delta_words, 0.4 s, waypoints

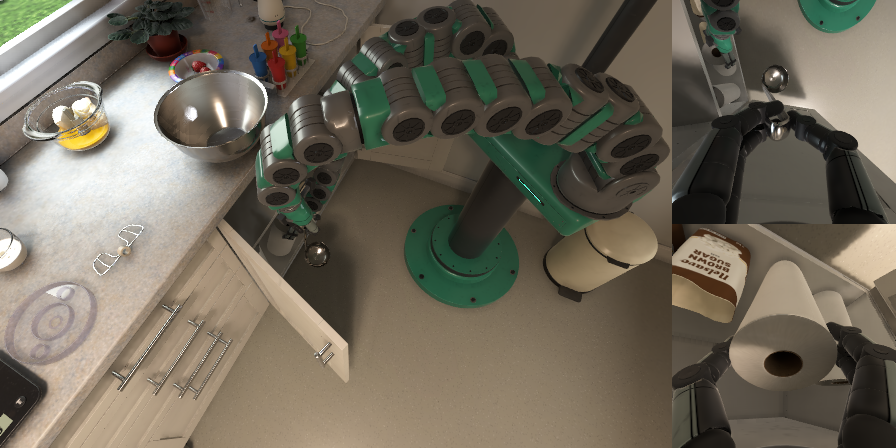R -237 1183 678, -55 84 1, 2 3 -100, 90, tips 0 -55 146, 12 51 147, -12 52 147. L -106 753 422, 13 99 10, 79 -4 -61, 0, tips 0 9 144, 12 -8 145, -12 -8 146. Camera 1395, -3 87 50, 100 4 0

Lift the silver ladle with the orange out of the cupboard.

R down 2 tipaway 0 close 15t500512500i500491500m500491500 L right 0 tipaway 0 close 1t500491496i500507497m500505498
